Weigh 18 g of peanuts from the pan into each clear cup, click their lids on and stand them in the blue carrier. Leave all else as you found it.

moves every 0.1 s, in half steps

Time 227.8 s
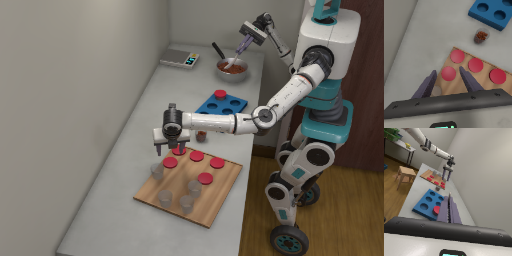C539 R553719656446524419419460543003e637756685 L477759527493591541598500517073e557704506

L497550503
L496548501
L498536501
L498522501
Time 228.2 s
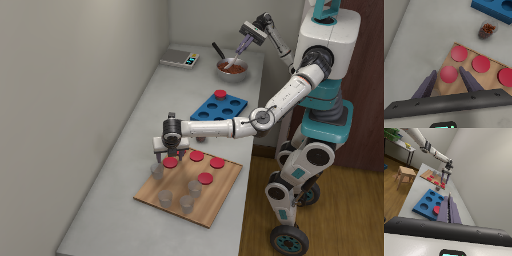C539 R553719656446524419419460543003e637756685 L477770528493591541598500517073e556707508

L500510500
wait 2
L500500500500500500482
L500500500
hold
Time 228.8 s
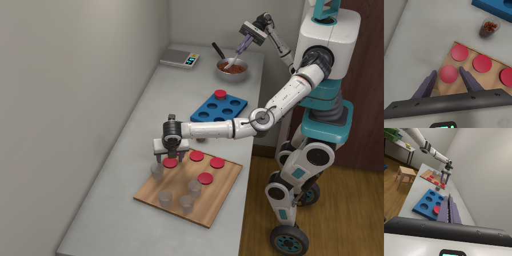C539 R553719656446524419419460543003e637756685 L477771528493591541598500517073e556708508

hold
hold
hold
hold
hold
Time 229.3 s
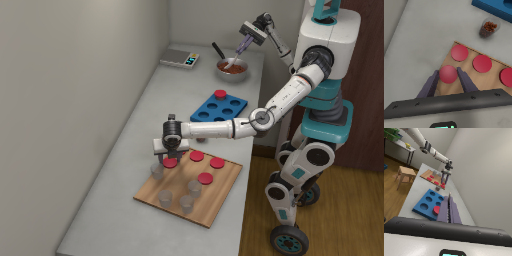C539 R553719656446524419419460543003e637756685 L477771528493591541598500517058e556708508

L500488500
L500474500
L500450500
L505432503500502500500
